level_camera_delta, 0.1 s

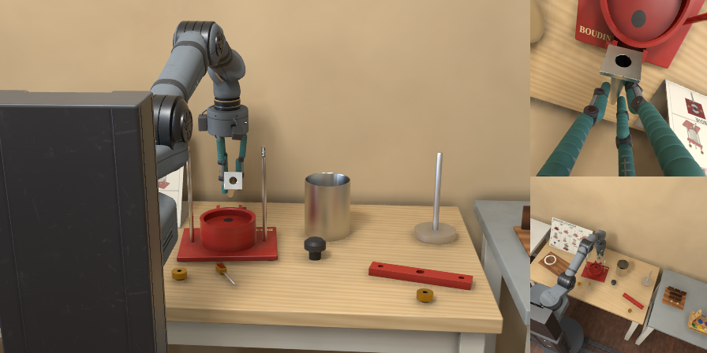R -97 612 1801, 0 100 2, -50 2 -86, 29. Base. Camera 723, 0 31 95, 100 1 0

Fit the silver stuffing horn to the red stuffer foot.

R501508506504502499495 B500500500
